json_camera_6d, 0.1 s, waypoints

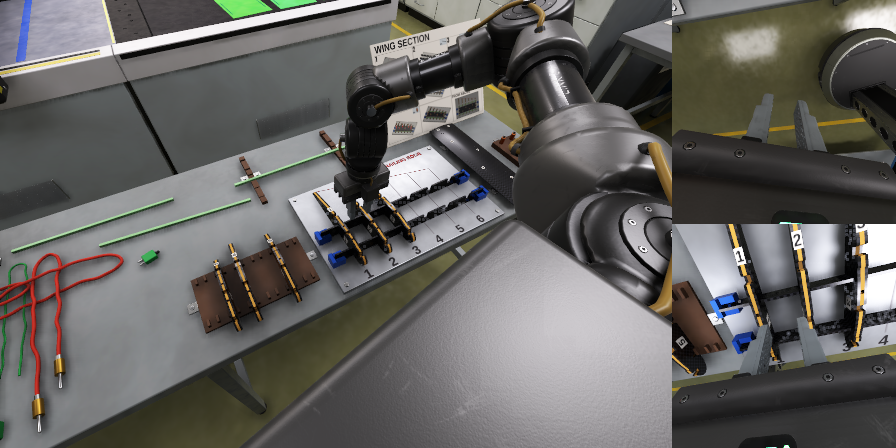R 54 -32 757, 0 61 79, 88 -37 29, 32. L -547 425 367, 0 61 79, 99 -10 8, 26. Base. Camera 1524, 0 -61 -79
{"right": {"position": [0.054, -0.032, 0.757], "rotation": [-0.473, -0.698, 0.538, 0.881, -0.374, 0.289], "gripper": 0.032}, "left": {"position": [-0.547, 0.425, 0.367], "rotation": [-0.126, -0.785, 0.606, 0.992, -0.099, 0.077], "gripper": 0.026}, "base": [0.000, 0.000, 0.000]}

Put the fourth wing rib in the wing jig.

{"right": {"position": [0.007, -0.016, 0.744], "rotation": [-0.481, -0.688, 0.543, 0.876, -0.380, 0.295], "gripper": 0.032}, "left": {"position": [-0.547, 0.424, 0.368], "rotation": [-0.115, -0.787, 0.606, 0.993, -0.093, 0.067], "gripper": 0.026}, "base": [0.000, 0.000, 0.000]}
